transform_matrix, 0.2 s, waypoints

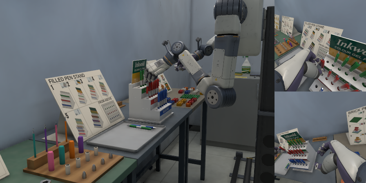R 389 -250 1072, 5 82 -57, 99 -11 -8, 30, tips 15 24 124, 24 69 126, 7 69 125, -10 40 66, -22 39 60. L 463 95 1036, 46 -33 -82, -58 -81 1, 1, tips 15 -34 124, 16 -57 125, 7 -44 70, -10 -41 62, -22 -40 56. Base. Camera -65 1373 1221, 41 -89 -17, -91 -42 -1
right matrix: 0.126 0.991 0.047 0.389 0.557 -0.110 0.823 -0.250 0.821 -0.078 -0.566 1.072; gripper: 0.030; thumb: 0.015 0.024 0.124; index: 0.024 0.069 0.126; middle: 0.007 0.069 0.125; ring: -0.010 0.040 0.066; little: -0.022 0.039 0.060
left matrix: 0.672 -0.581 0.458 0.463 -0.476 -0.814 -0.334 0.095 0.567 0.007 -0.824 1.036; gripper: 0.001; thumb: 0.015 -0.034 0.124; index: 0.016 -0.057 0.125; middle: 0.007 -0.044 0.070; ring: -0.010 -0.041 0.062; little: -0.022 -0.040 0.056
base: 0.000 0.000 0.000

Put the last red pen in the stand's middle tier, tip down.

right matrix: 0.127 0.991 0.047 0.390 0.558 -0.110 0.823 -0.250 0.820 -0.078 -0.566 1.072; gripper: 0.031; thumb: 0.015 0.023 0.125; little: -0.021 0.039 0.060
left matrix: 0.686 -0.571 0.451 0.463 -0.466 -0.821 -0.329 0.097 0.558 0.015 -0.830 1.027; gripper: 0.000; thumb: 0.016 -0.038 0.123; index: 0.017 -0.054 0.125; middle: 0.007 -0.044 0.069; ring: -0.010 -0.041 0.061; little: -0.021 -0.040 0.056
